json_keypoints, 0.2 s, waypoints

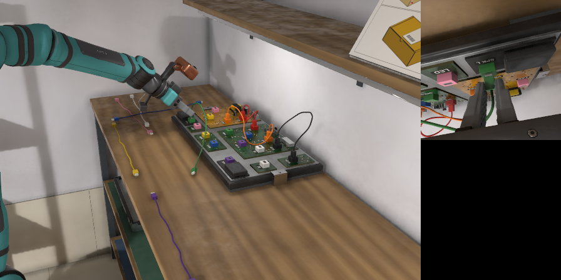R 801 78 73, 67 -28 -69, 39 92 0, 13. Base. Camera -136 -1011 616, 63 66 -41, 72 -69 -1
{"arm": {"points": [721.0, 111.7, 155.3, 795.0, 63.2, 72.5, 807.6, 93.4, 72.6]}, "base": [0.0, 0.0, 0.000]}

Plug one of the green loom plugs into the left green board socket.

{"arm": {"points": [710.8, 115.2, 133.9, 794.0, 68.2, 60.4, 803.0, 89.7, 60.5]}, "base": [0.1, 0.0, 0.000]}
